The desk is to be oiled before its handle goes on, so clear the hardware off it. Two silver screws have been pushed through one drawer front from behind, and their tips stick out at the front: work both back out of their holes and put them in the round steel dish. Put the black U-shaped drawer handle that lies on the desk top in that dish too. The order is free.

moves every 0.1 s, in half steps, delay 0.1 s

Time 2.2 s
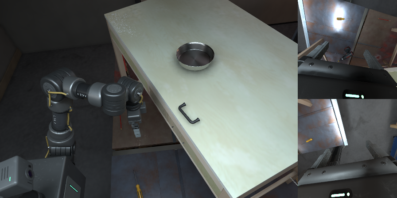C551 R478717212500600500509500400110e417648189 L470693373500600500491500600110e407637382

hold
R500494500 L500494500e500494500
R500482500e500482500 L500482500e500482500
R500464500e500466500 L500464500e499466499
R499450501e499454504 L499450501e500454492
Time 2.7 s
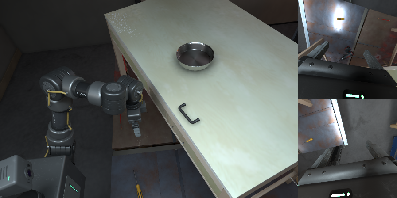C551 R478713211500600500509500400110e417645189 L470689373500600500491500600110e406634382

R499442501e497448509 L499440501e500450486
R497446500e499450504 L497446500e501452490
R499452499e499454501 L500452500e500454497
R501458499e501456499 L500458500e501456501
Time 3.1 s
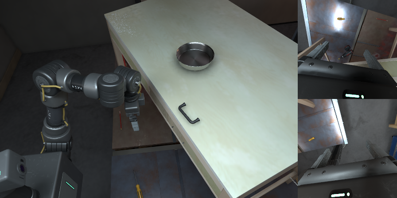C551 R478702212500600500509500400110e417635190 L469678373500600500491500600110e406624380

R503462500e503458497 L503460500e499456507
R501474501e504466490 L500472500e500464520
R499488501 Le500482517
hold
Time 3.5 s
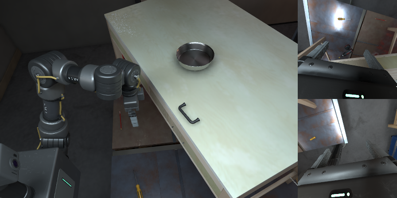C551 R478697212500600500509500400110e417628189 L470672373500600500491500600110e407617383

hold
hold
hold
L506498486493504499460
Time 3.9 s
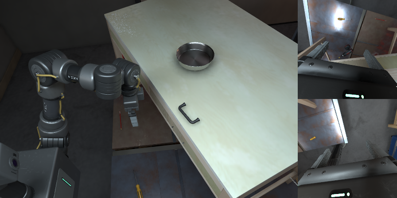C551 R478697212500600500509500400110e417628189 L470672373500600500491500600110e407617382

L511494469484508499460e497502514
L521490442470516496460e507510532
L526486422459522496460e523524556
L529482408452526495460
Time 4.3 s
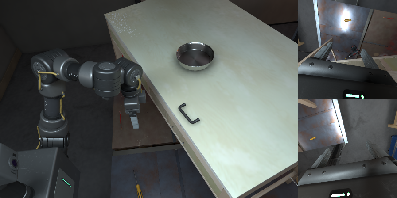C551 R478697212500600500509500400110e417628189 L472671365501599486499514599082e407618385

L529480405449526492460
L526482408449526486460
L522486415449526481460
L518492425452522475468
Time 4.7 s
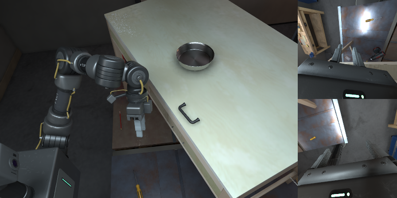C551 R478697212500600500509500400110e417628189 L478668344502587450522548585017e420632407

L515498433453518468500
L514506443456512462500
R499500499 L515512453457508458500
L517520463460504455500
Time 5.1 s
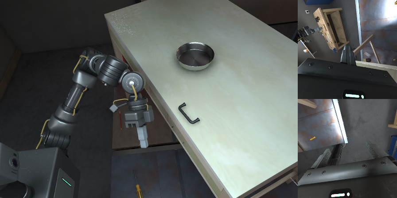C551 R478697212500600500509500400110e417628189 L481669332514566426543563565000e428652425

L517522472461502454500
L517526477463498452500e496590561
L518526484466496452500e493584552
L518528487467492451500e495580542
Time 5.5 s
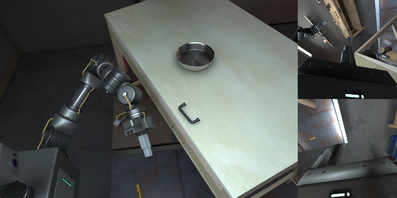C551 R478697212500600500509500400110e417628189 L485674327532539413563560550000e428669437

L518528490470490451500
L517528494471486449500
L518526498473484451500
L518524498474480452500
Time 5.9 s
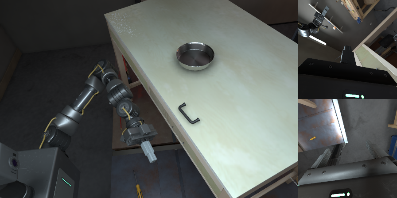C551 R478697212500600500509500400110e417628189 L488679325546511412576547545000e429682442

L520520500477478452500
L520518500478474454500
L523516500478472454500
L523514500480468455500e548624460
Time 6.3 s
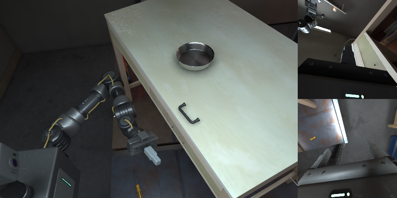C551 R478697212500600500509500400110e417628189 L492683325558480421581529552000e433700442

L521512504481464456500
L514510508481462459500
L507508513481460462500
L499508518481456465500
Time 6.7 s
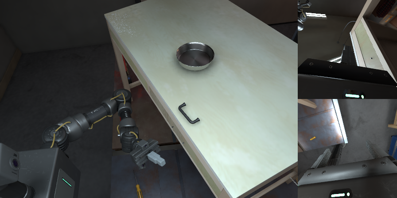C551 R478697212500600500509500400110e417628189 L496685327566450443570513570000e443734428

L490506524481454465500
L482506530481450468500
L475502534483450469500e489610394
L468500536486450472500e485588404
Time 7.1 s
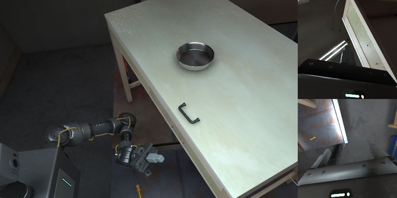C551 R478697212500600500509500400110e417628189 L494687332568433469549510586000e443755413

L466498537488452475500e484568417
L471496530493460482500e488548438
L479494521494472486500
hold
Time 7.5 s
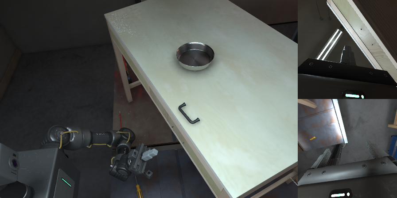C551 R478697211500600500509500400110e417628189 L487687339562422494522510597000e440770396

L497498503
L499498501
hold
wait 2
L497496503501494496500
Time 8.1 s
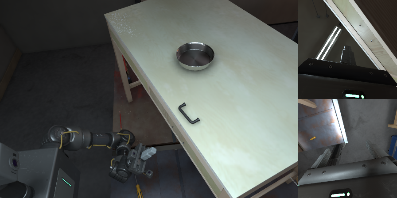C551 R478697212500600500509500400110e417628189 L487687340561421496520511597000e440771395

L496494510503488491500
L495490520506476483500
L493486527508468474500
L496484530508462469500
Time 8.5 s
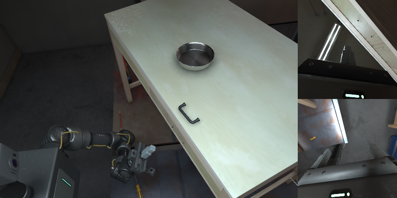C551 R478697211500600500509500400110e417628189 L486685343552415501507506600000e439771396

L500482531510460467500
L512484531511460466500e518476513
L521484532511460466500
L534486536512462465500
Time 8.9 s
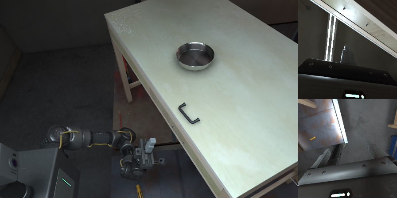C551 R478697212500600500509500400110e417628189 L488681349529405506480500598000e443767398

L547488541511462466500e517484491
L554492539512468470500e520488483
L554496533510474476500e522486477
L545498525506484486500e522484483
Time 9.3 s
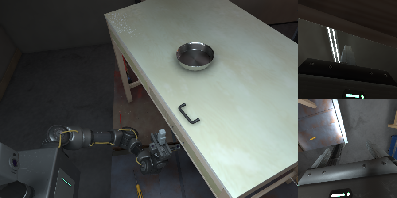C551 R478697212500600500509500400110e417628189 L498680357507400503458500591000e447763395

L537498519
L526500514
L520498511
L520500514
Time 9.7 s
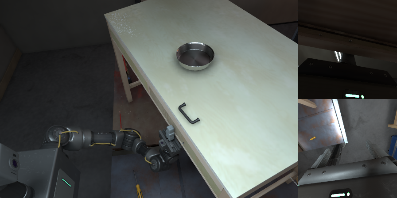C551 R478697211500600500509500400110e417628189 L503680359504400502455500589000e449762393

L520502514
L518502513
hold
hold
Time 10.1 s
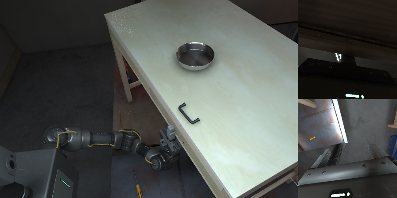C551 R476696211500600500509500400110e417628189 L504679360503400502455500589000e450762392

L504502504
L491502494
L490502468
L498500439
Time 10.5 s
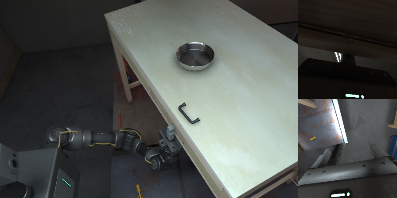C551 R479697212500600500509500400110e417628189 L504680358505400503455500589000e449762392

L512496416
L528496412
R499500496 L538500436
L541502473
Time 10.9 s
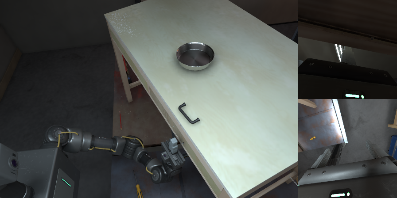C551 R477697211500600500509500400110e417628189 L508679342504400502455500589000e454761377

L534502503
L524500515
L516500515
L514500511
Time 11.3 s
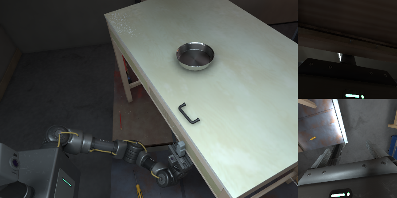C551 R478697212500600500509500400110e417628189 L512680342504400502455500589000e455760373

L516500510
hold
hold
hold
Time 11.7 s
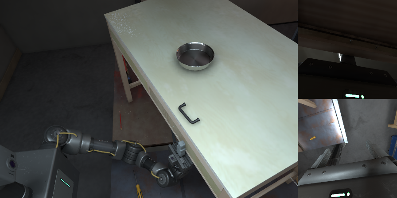C551 R477696211500600500509500400110e417628189 L512679342504400502455500589000e455760372

hold
L501500504e501494510
L491504497
L484526493
L482550493
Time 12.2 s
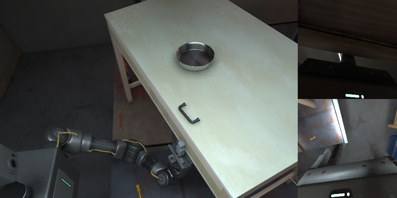C551 R478697212500600500509500400110e418628189 L512680342505400502455500589000e455760374

L487566496e470544479
L500568503501500499520e471542463
L527550515504500493500
L550526526506500489500
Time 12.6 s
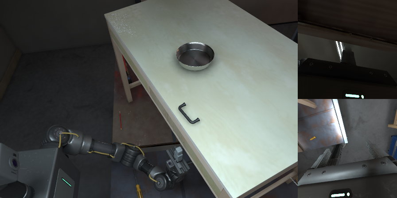C551 R477696211500600500509500400110e417628189 L511693342504400502455500589001e450767368

L562504531507500487500
L558490526506500489500
L534462517503500491500
L510444507501500496500
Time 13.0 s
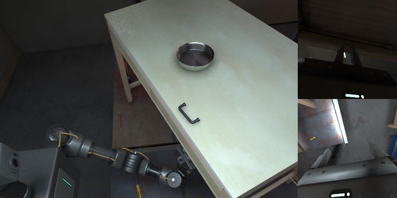C551 R479697212500600500509500400110e417628189 L522693347495400498455500589020e457757356

R494498500 L497442503
L496452501
L497466500
L499474499
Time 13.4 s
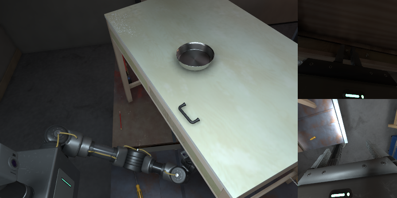C551 R478697212500600500509500400110e417628189 L522684348494400497455500589020e459754360

hold
L499494499
hold
hold
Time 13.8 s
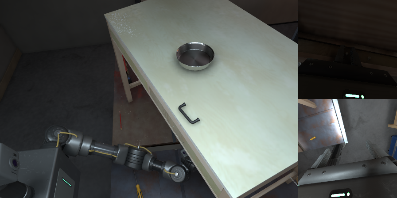C551 R478697211500600500509500400110e417628189 L522680347494400497455500589020e460753362

hold
hold
L496500496
L491500494
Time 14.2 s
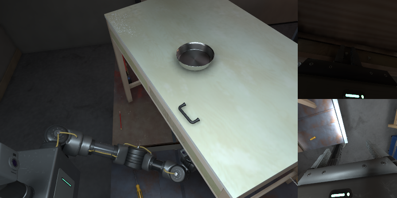C551 R478697212500600500509500400110e417628189 L522680347494400497455500589020e460753362

L486500494
L487500496
L489500497
L490500496500500500481
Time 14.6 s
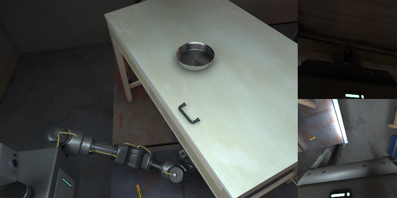C551 R478697212500600500509500400110e417628189 L521680346495400497455500589020e459755364

hold
hold
hold
hold
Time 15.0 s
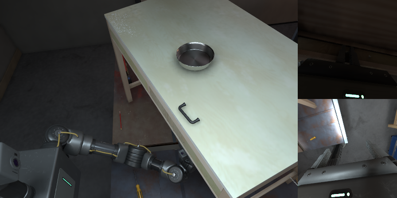C551 R478697212500600500509500400110e417628189 L521681347495400497455500589007e459755365

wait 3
L497496497499500501500
L506498503497500503500
L517498508494498509500
L528498514494498511500
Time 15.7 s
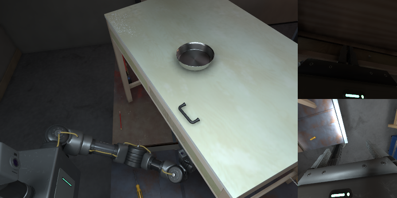C551 R478697212500600500509500400110e417628189 L521680347496400498455500589007e459755364

L536504518494500514500
L537512519493500513500
L524536513493500513500
L506558503494500511500
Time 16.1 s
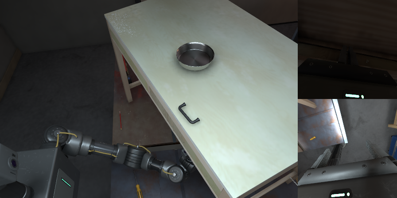C551 R478697212500600500509500400110e417628189 L527682350505400503455500589007e459755363

L490574493499498513500e473542507
L476572487506494511500
L452556475524486507500
L428534465540480502500
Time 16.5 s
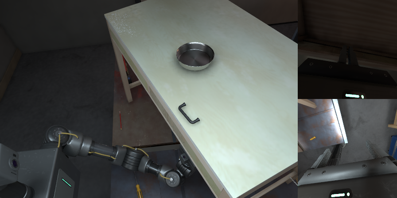C551 R478697211500600500509500400110e417628189 L525696348514401501453495588007e452764370

L409512461551476500500
L396494463554476500500
L394474466555476498500
L394462466555474498500
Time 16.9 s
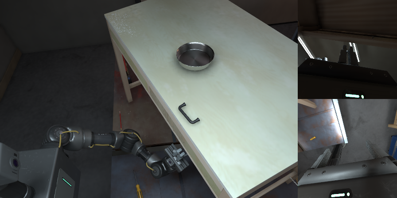C551 R478697212500600500509500400110e417628189 L510698342516404475441471575007e447763397

L399450471554474497500
L406444478554474497500
L416438488554474497500e452380618
L429436498554474497500
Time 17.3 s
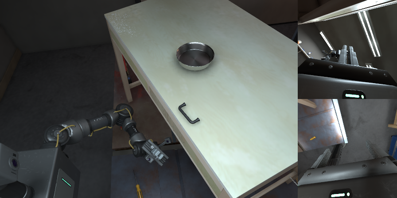C551 R478697211500600500509500400110e417628189 L487688336524421443428446544007e436739432

L449430512554474494500
L469424523554474491500
L489418534552472492500
L502416544549470495500
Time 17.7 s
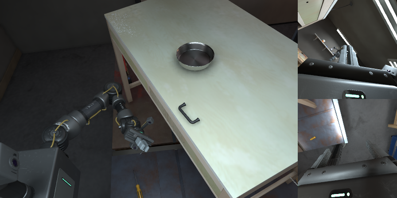C551 R478697212500600500509500400110e417628189 L479674339534445424421440508007e423714448

L510416555548468500500
L518416565547466501500
L526416576547464504500
L532418582544464507500e455420503
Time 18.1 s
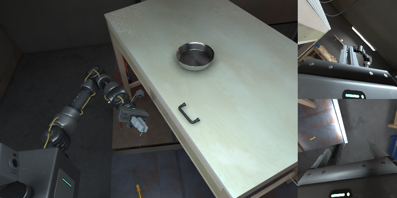C551 R478697212500600500509500400110e417628189 L481659349549467419421443475007e411699454

L543422590543462511500e473418493
L550430597541462515500e490418485
L559442603540464517500e505420477
L567454605536468518500e515420470
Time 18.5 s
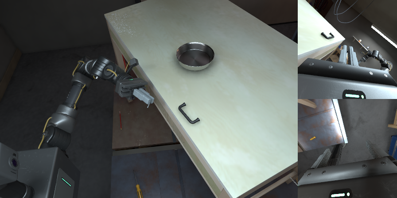C551 R478697212500600500509500400110e417628189 L489643367570494428435451441007e404683454

L576466608533472518500e521422464
L580478612533474518500
L583488612530474518500
L584494611528474517500
